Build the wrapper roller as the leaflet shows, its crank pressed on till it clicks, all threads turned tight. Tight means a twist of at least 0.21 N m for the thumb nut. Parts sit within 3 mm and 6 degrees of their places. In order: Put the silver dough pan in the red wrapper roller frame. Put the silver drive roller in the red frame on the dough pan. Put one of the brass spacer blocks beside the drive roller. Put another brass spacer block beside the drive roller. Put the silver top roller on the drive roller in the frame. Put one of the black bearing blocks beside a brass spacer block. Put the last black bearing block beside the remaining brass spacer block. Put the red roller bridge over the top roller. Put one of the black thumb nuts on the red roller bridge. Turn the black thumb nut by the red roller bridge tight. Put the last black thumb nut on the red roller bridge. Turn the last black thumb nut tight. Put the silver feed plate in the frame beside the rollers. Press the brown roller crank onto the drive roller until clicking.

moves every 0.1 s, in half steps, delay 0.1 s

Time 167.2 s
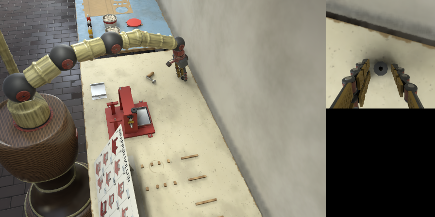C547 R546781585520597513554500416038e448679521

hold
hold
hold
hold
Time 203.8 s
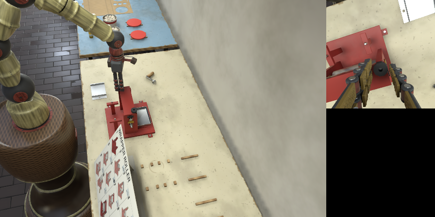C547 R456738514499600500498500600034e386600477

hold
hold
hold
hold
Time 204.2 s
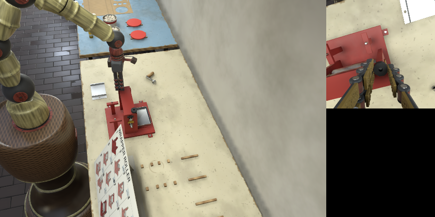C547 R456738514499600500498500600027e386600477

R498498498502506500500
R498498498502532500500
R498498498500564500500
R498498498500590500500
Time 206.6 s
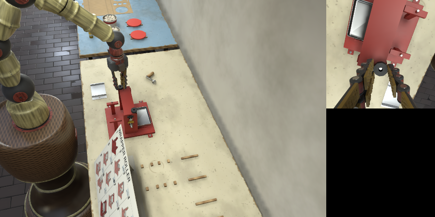C547 R456738514499600500407500463027e386600477

R498498498500582500500
R498498498500564502500
R498498498500548502500
R498498498500536500500
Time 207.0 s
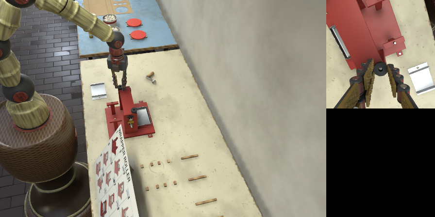C547 R456738514499600500402499518027e386600477

R498498498500530500500
R498498498500518500500
R498498498500508500500
hold
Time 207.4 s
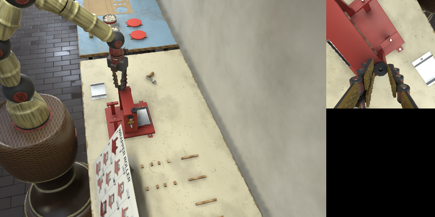C547 R456738514499600500406499533027e386600477

hold
R498498498500504500513
hold
hold
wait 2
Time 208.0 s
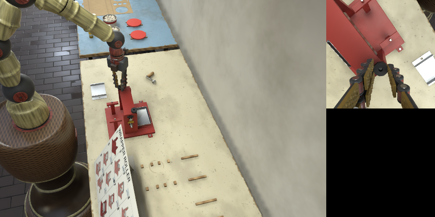C547 R456738514499600500406499534029e386600478

hold
hold
hold
hold
hold
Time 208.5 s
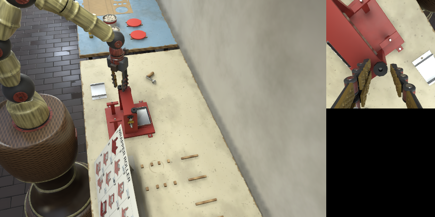C547 R456738514499600500406499535040e386600477

R498484500500498500500
R494472501502494498500
R487460509503482494500
R476456513503470492540
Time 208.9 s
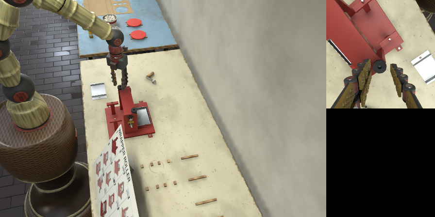C547 R455734515501600501404501529040e382598476

R465462522505458490540
R458476530505446489540
R454498535503438488540
R452516537501436488540
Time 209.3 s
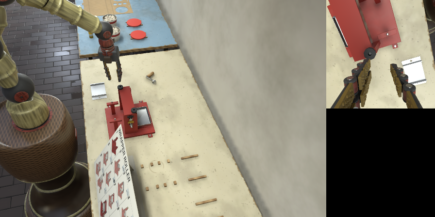C547 R447729522509599506401509490046e372596472

R452526537501436490540
R450528535501434490540
R448530534499434488540
R448530534499434488540
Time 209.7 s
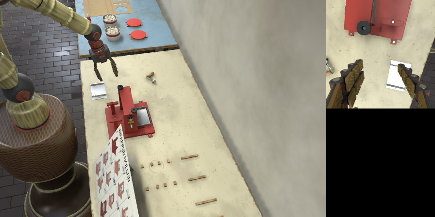C547 R436736530514598510419517444080e368596472

R448532534497436488540
R450534537495436489538
R450542537491436491500
R452548537487436493500
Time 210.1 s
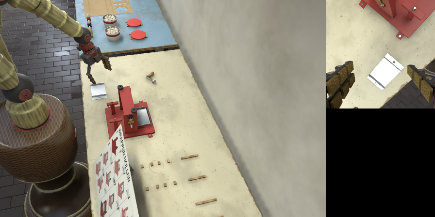C547 R425744538516598513457519412115e368598476

R450554535484436496500
R448558533482438500500
R452560531482442500500
R457558529484446502500
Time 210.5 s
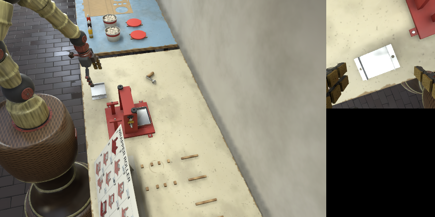C547 R415757546514599506503506400127e373603490

R466552520490458503500
R476544513494472501500
R487532505498486502500
R494518499
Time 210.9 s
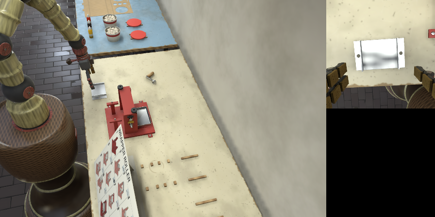C547 R409767550512599502526499403127e376608500

R498506498
R498500498500500500500
hold
hold
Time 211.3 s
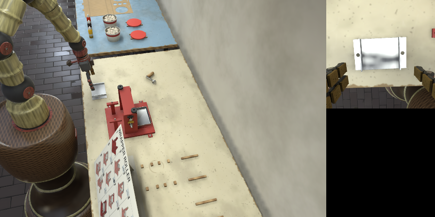C547 R409768550511599502526499404127e377609501

R500506498
R498518498
R498534498
R498546498
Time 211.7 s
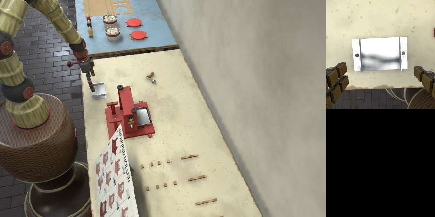C547 R409773550511599502526499404127e379612505

R498548498
R498542496
R498526498
R498512498
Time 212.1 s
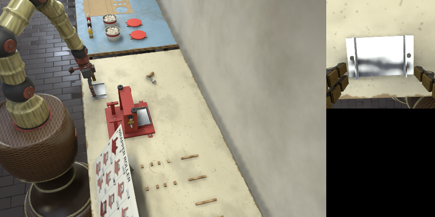C547 R409783550511599502526499404127e382618510

R498502498
hold
hold
hold
R500496498502500500471
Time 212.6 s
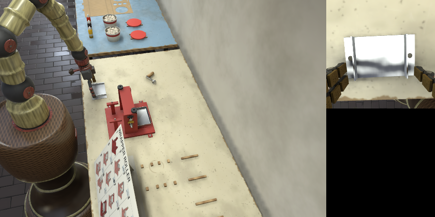C547 R409783550511599502526499404127e382619511

hold
hold
R498498500
hold
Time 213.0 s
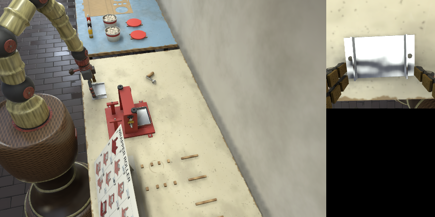C547 R409783550511599503526500404126e382618510

hold
hold
hold
hold
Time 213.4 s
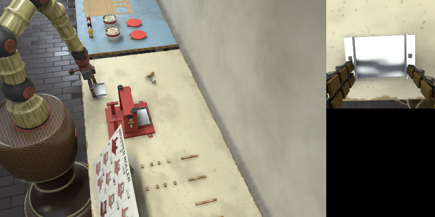C547 R409783550511599503526500404105e382619511

hold
hold
R498496498500500500490
R498488496
R501476494500500498500
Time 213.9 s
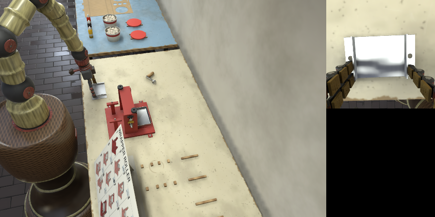C547 R409783550511599503526500404104e382618510

R506456485502500496500
R509434471506500497500
R515414457509500495500
R520404444511500493500
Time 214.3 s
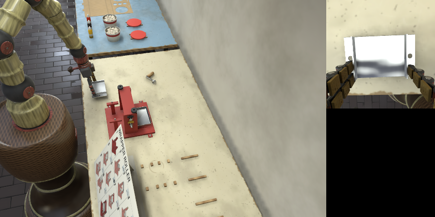C547 R411772546513599507527503404104e377609497

R525400434513500491500
R528404429511500491500
R533418421507500491500
R536436411503502492500
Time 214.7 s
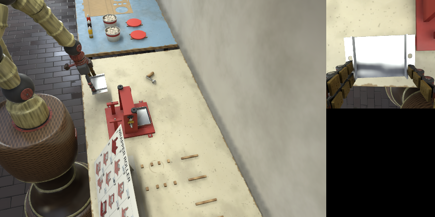C547 R416752532519597517527511404104e365597472

R541458402499502494500
R544480390492502497500
R547496382488502503500e490502485
R547504380483502508500e510506499
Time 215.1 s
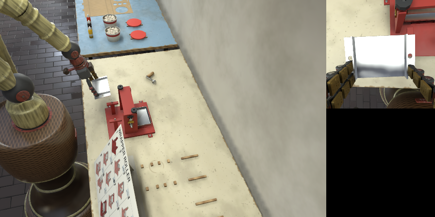C547 R425745510521596516527510404104e359595464

R546510392483504510500e535504510
R548514411483504510500e559504517
R545520437487502511500e568508518
R540522466491500507500
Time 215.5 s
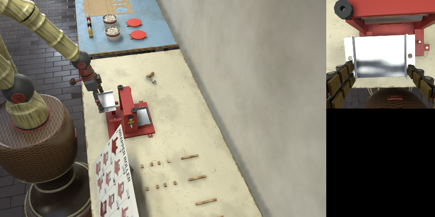C547 R435748490513599506525503403104e369596466

R532518485
R521512496
R510506499
hold
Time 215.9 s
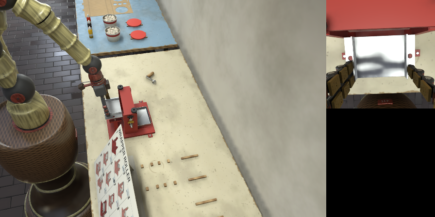C547 R442752487511599503525500403104e376598468

hold
hold
R500498500
R502502500
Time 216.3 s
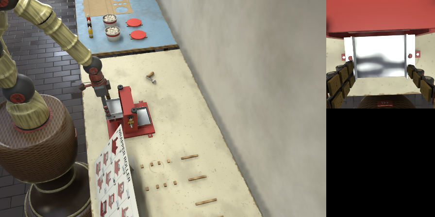C547 R442752487511599503525500403104e377598468

R500504498
R498504498
R498506498
R498506498
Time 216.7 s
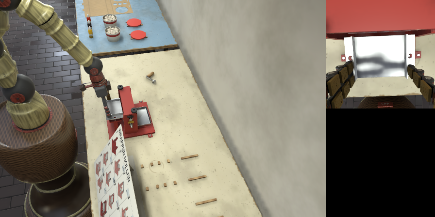C547 R442754488511599503525500403104e379598469

R498506498
R498506498
R498506498
R500506498
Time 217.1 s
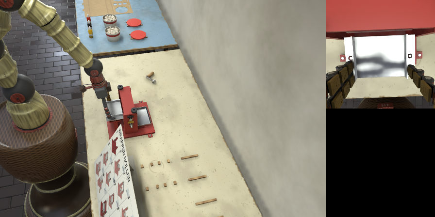C547 R442756488511599503525500403104e381599469

R500506498
R498506498
R498502498
hold
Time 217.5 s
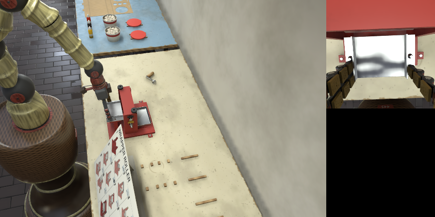C547 R442758488511599503525500403104e382600470

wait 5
R498498498500500500515
hold
hold
hold
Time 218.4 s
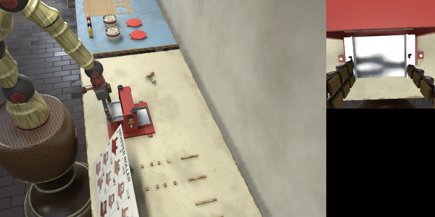C547 R442758488511599503525500403106e382600470

hold
hold
hold
hold
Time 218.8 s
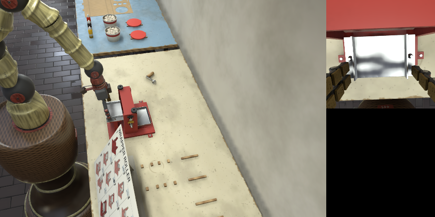C547 R442758488511599503525500403119e382600470

R500486500
R499470506502498498500
R496450520503494492500
R492436535505490489460
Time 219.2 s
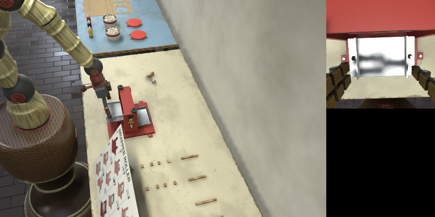C547 R442752490514599504527500404119e376598468

R490422555510484485460
R492414570510480481460
R497418578510480481500
R505428585510478483500
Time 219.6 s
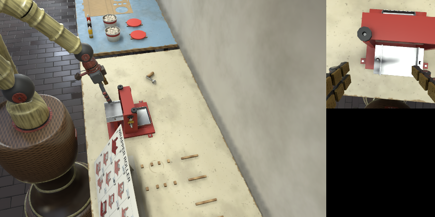C547 R441735504526596513540501408118e358594463

R520446593510478485500
R534462596507478489460
R548480598503480492460
R557494601500480496460
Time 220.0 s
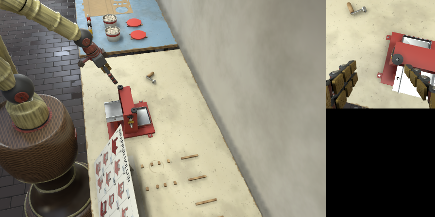C547 R448727525532593520554500416087e361594466

R559510599498482500460
R560520593496484504461
R561532589491486507500
R561542585489486511500
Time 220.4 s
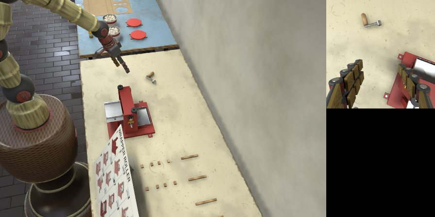C547 R461731546527595519563498423064e381598482

R561552581486488515500
R561556581484490516500
R561556581484490516500
R560556579484490516500
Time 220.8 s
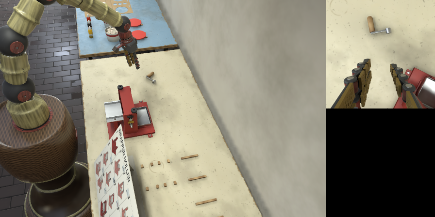C547 R475743565513599508570497429040e403612503

R556552575486490517500
R554550572486490517500
R551550568488490515500
R549552564489492513500
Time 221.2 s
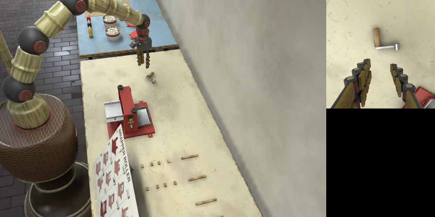C547 R487755582499600496576498435040e421634521

R539548551491494511500
R528544537495494508500
R516530520498496504500
R506518505
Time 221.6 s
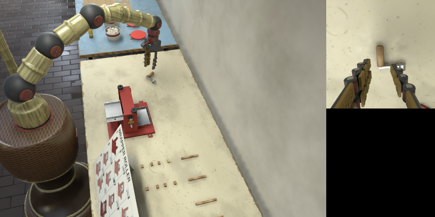C547 R494766591492599490578500438040e430653531

R500506500
hold
hold
R498506498
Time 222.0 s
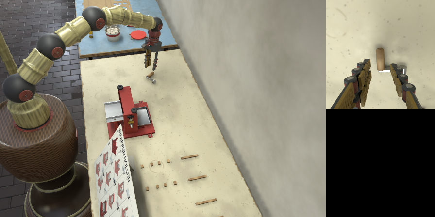C547 R494767592492599490578500438040e430655531

R498518496
R496534496
R496546496
R496548498
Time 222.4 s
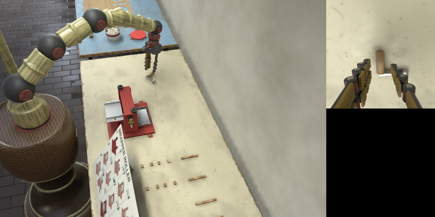C547 R494775591492599490578500438040e431659532

R498540498
R496526498
R498512496
R498502498
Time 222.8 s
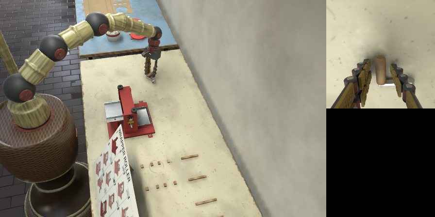C547 R494782591492599490578500438040e432663533

hold
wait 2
R498496496500500500472
hold
hold
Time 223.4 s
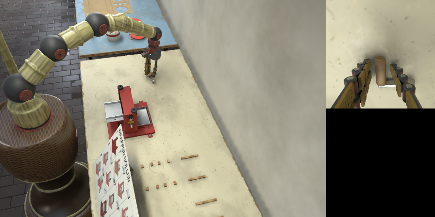C547 R494782591492599490578500438040e432663533

hold
hold
hold
hold
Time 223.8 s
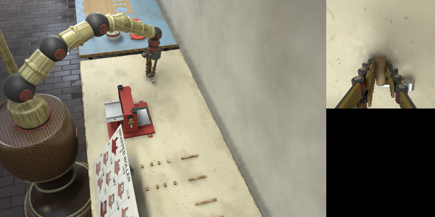C547 R494782591492599490578500438021e432663533

hold
hold
hold
R498488496
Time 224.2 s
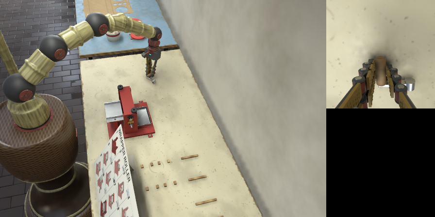C547 R494782591492599490578500438021e432663533

R499478494502502498500
R498460482505508494500
R498442464505514489500
R500430444508522485500
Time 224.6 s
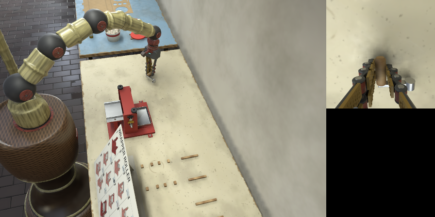C547 R494775588496600493575498433021e429652529

R500428430512530481500
R499428421516534480500
R499428415519538478500
R500428409521540478500
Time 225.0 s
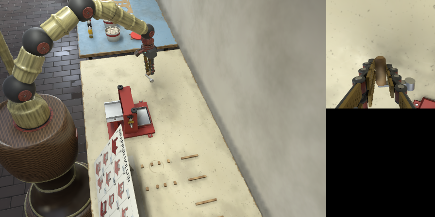C547 R495760571512599505555497416021e420629513

R500426405522540480500
R501424403524542481500
R501426401524542483500
R499428399524542487500
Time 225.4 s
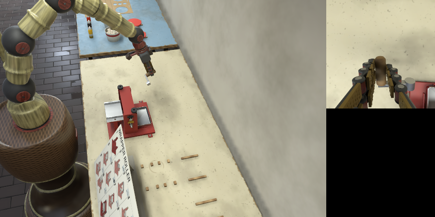C547 R495745550531594517527509404021e406612494

R499434397521544494500
R500442393516544500500
R500448389514546504500
R500452387511548505500
